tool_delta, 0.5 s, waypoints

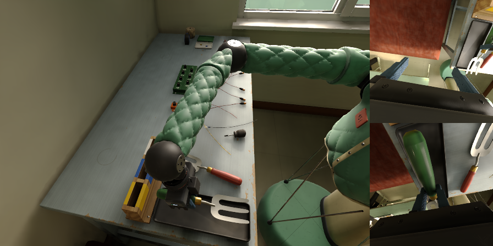R -5 565 207, 27 96 -6, 21 0 98, 24. L -10 392 -56, 0 100 0, 28 0 96, 110. Camera 686, -3 74 67, 100 5 0

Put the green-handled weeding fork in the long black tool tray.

R519500567501496500476 L501500500
